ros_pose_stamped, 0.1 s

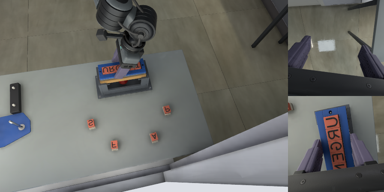R 222 -399 944, -10 -36 -93, -96 26 0, 55. L 506 92 1130, 11 -13 -99, -49 -87 6, 94. Base. Camera 564 -507 1536, -33 22 -92, 45 89 5
right_pose: {position: {x: 0.2217, y: -0.3994, z: 0.9444}, orientation: {x: 0.596, y: -0.780, z: 0.116, w: 0.151}}
right_gripper: {position: 0.0546}
left_pose: {position: {x: 0.5058, y: 0.0917, z: 1.1301}, orientation: {x: 0.964, y: -0.251, z: 0.070, w: 0.048}}
left_gripper: {position: 0.0940}
base: {forward: 0.0000, left: 0.0000, turn_left: 0.000}

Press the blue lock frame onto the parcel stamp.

right_pose: {position: {x: 0.2222, y: -0.3996, z: 0.9445}, orientation: {x: 0.595, y: -0.781, z: 0.116, w: 0.150}}
right_gripper: {position: 0.0447}
left_pose: {position: {x: 0.5058, y: 0.0916, z: 1.1297}, orientation: {x: 0.964, y: -0.251, z: 0.070, w: 0.048}}
base: {forward: -0.0001, left: 0.0000, turn_left: 0.000}
